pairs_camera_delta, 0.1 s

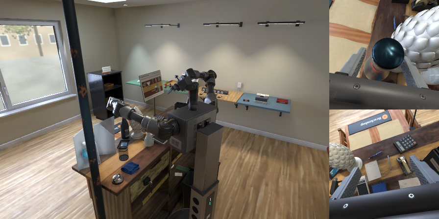R 67 -176 1864, -56 47 68, 63 -30 72, 96. L -389 57 1839, 37 44 82, 85 20 -49, 70. Base. Camera 1001, 0 -92 -38

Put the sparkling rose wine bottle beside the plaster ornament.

R: position x=+0 y=+0 z=+0 | L: position x=-6 y=-4 z=-10 | base forward=+0 left=+0 turn_left=+0.0
